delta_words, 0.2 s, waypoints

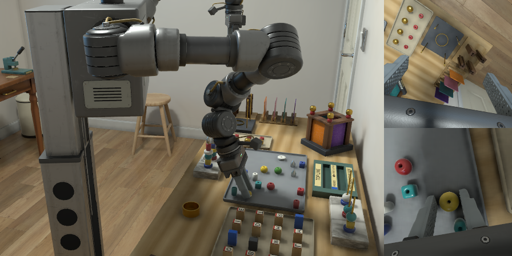R 154 571 983, 39 91 -12, -28 0 -96, 34. L 155 258 1539, 0 100 0, -6 0 100, 110. Camera 592, 0 36 93, 100 0 0

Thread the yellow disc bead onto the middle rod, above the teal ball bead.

R right 0 close 11 L right 0
